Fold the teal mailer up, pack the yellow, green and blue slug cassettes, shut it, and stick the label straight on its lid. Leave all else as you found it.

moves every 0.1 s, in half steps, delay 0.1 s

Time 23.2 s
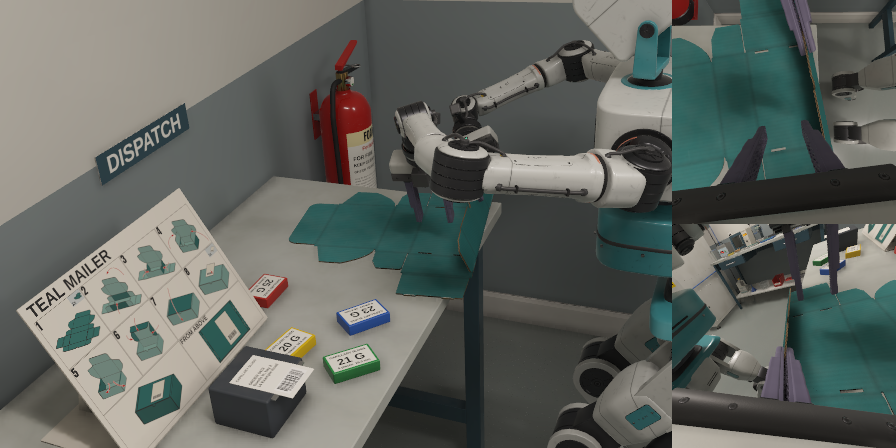C528 R562713670499543410416549524003e636662743 L535707642518593533595493468056e539639551

R486512504490500465500 L429430422555494467500
R493508502495502482500 L434434426550494468500
R500504500499502496500 L440440432544494468500
R509496499508500521500 L450454446534490461500
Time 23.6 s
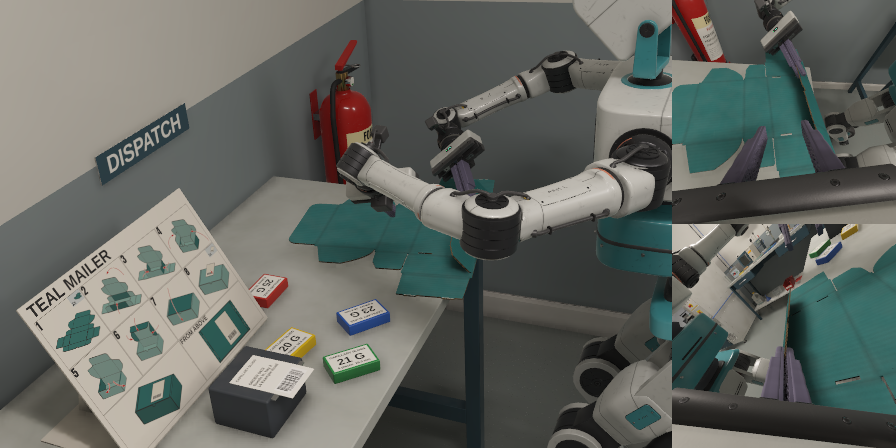C528 R560715670508537407430568521003e625666737 L521692625536565567593482468056e547651525

R518488495515500549500 L459472459525486449500
R528488492521500570500e596472548 L467486472514480431500
R534488492524500580500e610474544 L470496482506476416500
R532472492521500570500 L477504488499476413500
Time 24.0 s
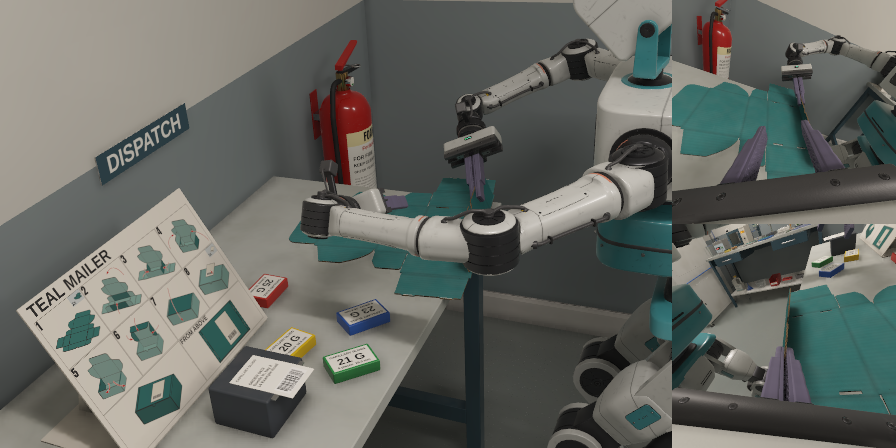C528 R564712669490547413409531528003e638661744 L512686616548534581581447474056e547658525

R528448492517500552500 L484510493493480418500e491526520
R524418491512502535500 L492512499488484420500
R523398488508502526500 L499514502483488423500
R521384488500502506500 L508516507479494424500
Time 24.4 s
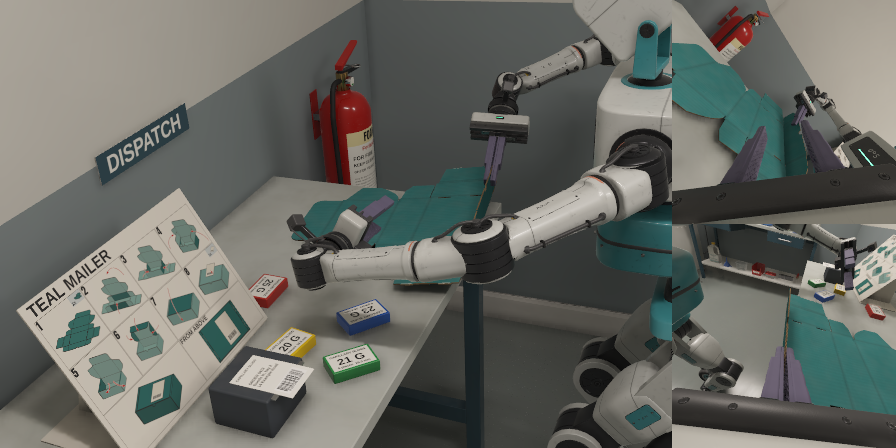C528 R570699667470550419405493531002e658656750 L509688615548508587536408488056e545664530

R516376489492504485500 L516518509476498425500
R512372489489504475500e491450495 L523520514474502424500
R512372489488504473500e484448493 L527520515472504426500
R509390490489504475500e482458492 L525516514475506435500
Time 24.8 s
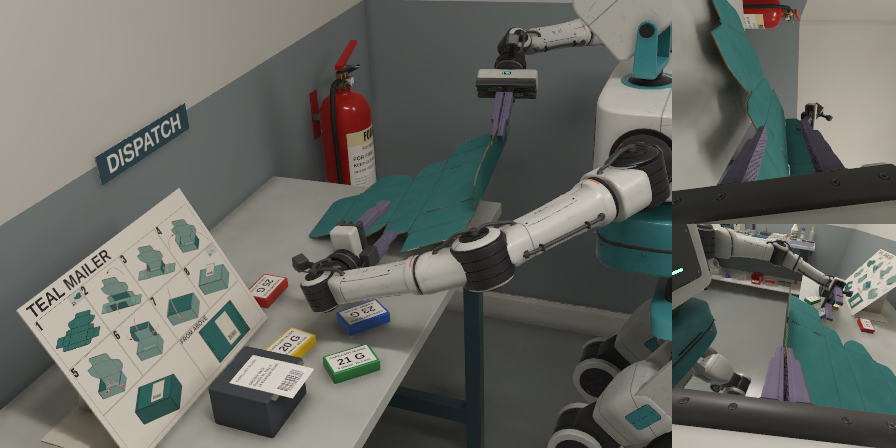C528 R574671664472550418406504534002e661646749 L513692617549495587479402507056e545669531

R506416494492502480500e484468493 L520512511481504450500
R503452497 L511508506488502471500
R503482499 L504504501
R500498500498500499500
